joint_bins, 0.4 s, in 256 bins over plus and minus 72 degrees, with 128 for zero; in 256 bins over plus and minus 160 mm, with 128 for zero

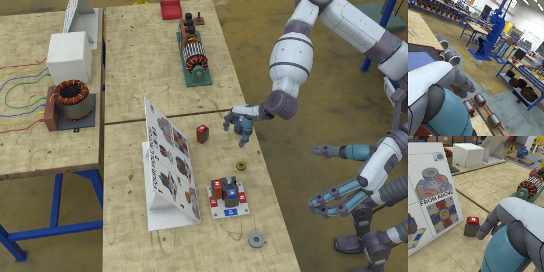R joints 153 36 -126 117 67 -82 148, 756 -161 166, 30 16 -94, 49 -87 1, 49, tips 22 11 153, 21 105 155, 9 54 93. L joints 33 131 28 124 -104 67 -27, 668 324 576, 81 -28 -52, -31 -95 3, 119, tips 21 14 152, 30 -130 154, 6 -130 154. Torso joints 384. Base. Camera 963 770 1267, -6 -65 -76, -100 10 0

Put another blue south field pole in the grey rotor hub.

133 161 118 146 100 148 115 104 128 128 128 128 128 128 128 128 128 128 128 128 128 128 128 128 255 128 128 128 128 128 128 128 128 128 128 128 128 128
